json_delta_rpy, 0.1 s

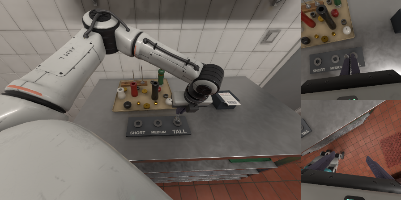R 396 -351 324, 0 0 -100, 0 -100 0, 128. L 482 123 126, 31 24 -92, 60 -80 0, 5. Base. Head 36 43. Camera 137 48 503, 59 43 -68, 59 -81 0

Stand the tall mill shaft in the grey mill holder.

{"left": {"position": {"x": 2.6, "y": -0.9, "z": -7.4}, "grip": 0.00}}
